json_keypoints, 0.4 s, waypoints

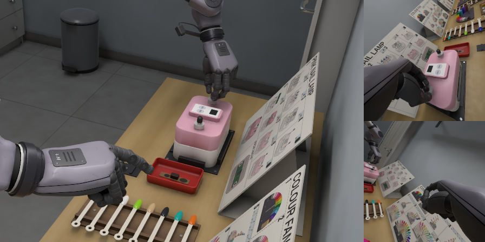R 329 -200 293, 35 33 -88, 64 60 48, 0, tips 32 78 95, 26 110 122, 5 41 64, -11 37 59, -27 36 54. L 323 463 133, 0 0 -100, -72 70 0, 18, tips 15 -30 125, 22 -63 125, 5 -63 125, -11 -40 66, -27 -37 59. Base. Camera 539 -686 759, -21 82 -53, 95 30 10
{"right": {"points": [286.7, -239.5, 397.8, 322.8, -206.1, 287.8, 335.6, -194.2, 297.5], "thumb": [32.5, 77.8, 94.8], "index": [26.4, 110.1, 121.8], "middle": [5.0, 40.5, 63.8], "ring": [-11.2, 37.4, 58.6], "little": [-26.8, 36.0, 54.3]}, "left": {"points": [322.2, 462.5, 253.1, 309.2, 475.9, 133.1, 336.1, 449.5, 133.1], "thumb": [15.0, -30.2, 124.9], "index": [21.9, -62.8, 125.3], "middle": [5.0, -62.9, 125.1], "ring": [-11.3, -39.9, 66.1], "little": [-27.0, -37.3, 59.4]}, "base": [0.0, 0.0, 0.000]}

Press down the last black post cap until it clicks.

{"right": {"points": [286.7, -239.5, 397.7, 322.8, -206.1, 287.7, 335.6, -194.2, 297.4], "thumb": [32.4, 78.6, 94.7], "index": [26.7, 110.2, 121.7], "middle": [5.0, 40.5, 63.7], "ring": [-11.1, 37.2, 58.4], "little": [-26.7, 36.0, 54.2]}, "left": {"points": [322.3, 462.9, 253.0, 315.3, 469.6, 132.9, 329.6, 455.6, 133.0], "thumb": [15.5, -40.1, 122.5], "index": [21.5, -55.7, 124.1], "middle": [5.0, -56.8, 124.0], "ring": [-11.5, -40.1, 65.5], "little": [-27.2, -37.2, 59.3]}, "base": [0.0, 0.2, 0.000]}
